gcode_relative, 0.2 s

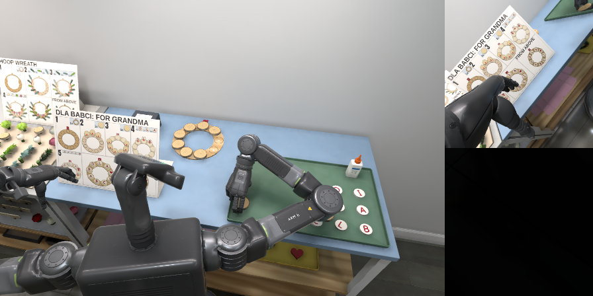R 319 -293 20, 0 0 -100, -89 46 0, 60, tips 15 10 124, 24 85 125, 7 85 126, -10 40 66, -22 39 59. L 340 309 146, 3 -3 -100, -79 61 -4, 96, tips 15 12 123, 21 -106 124, 4 -106 125, -13 -107 122, -28 -104 102. Base. Camera -246 -168 880, 70 -7 -71, -11 -99 -1

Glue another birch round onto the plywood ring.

T1 G91 G1 X0.0 Y0.0 Z0.0 A0.0 B0.0 C0.0 S51.1
T1 M100 (thumb) -0.2 2.0 0.0
T1 M100 (index) 0.0 -2.6 0.0
T1 M100 (middle) 0.0 -2.6 0.0
